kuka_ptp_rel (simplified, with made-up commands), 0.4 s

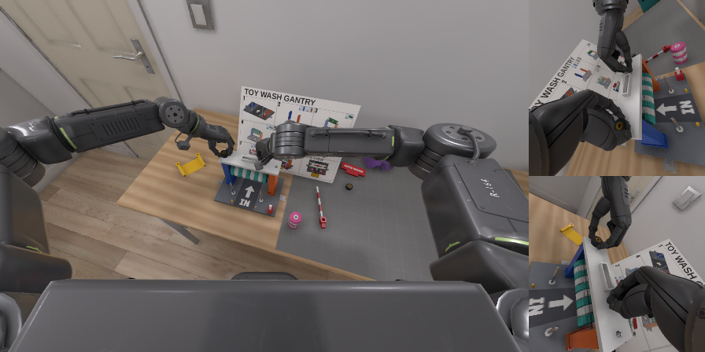R joints 78 31 -92 115 44 -68 64, 476 4 168, 1 0 -100, 88 48 1, 0, tips 12 38 103, 20 41 104, 5 41 104, -8 36 47, -18 35 43. L joints 87 51 -100 99 104 -44 -30, 516 140 170, 0 0 -100, -34 94 0, 16, tips 18 -25 104, 21 -55 105, 3 -52 104, -8 -36 47, -18 -35 42. Torso joints 745. Base. Head 0 56. Camera 122 2 622, 55 0 -83, 1 -100 0

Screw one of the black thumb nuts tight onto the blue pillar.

L: PTP_REL {A1 -1.25, A2 -0.59, A3 1.75, A4 -1.89, A5 3.28, A6 -2.48, A7 -7.11}
L: GRIP(1.0)
L: SET_thumb({thumb_x -1.5, thumb_y 0.0, thumb_z 0.0})
